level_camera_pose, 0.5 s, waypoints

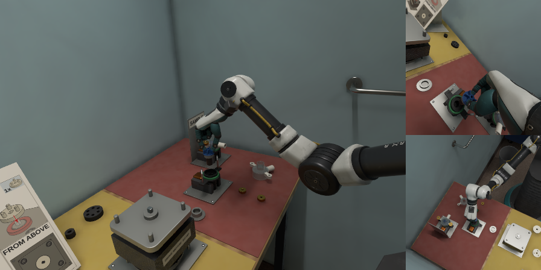R -9 360 718, -2 100 -1, -97 -1 23, 4, tips 16 32 124, 16 58 126, 6 45 63, -10 43 56, -22 41 51. Base. Camera 526, -3 40 92, 100 7 0
R498590430498600499403499523004t500500500i500500500m500500500r500500500l500500500 B500500500

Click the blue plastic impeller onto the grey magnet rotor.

R498595430500600500403500523000t502517495i502484494l501499500
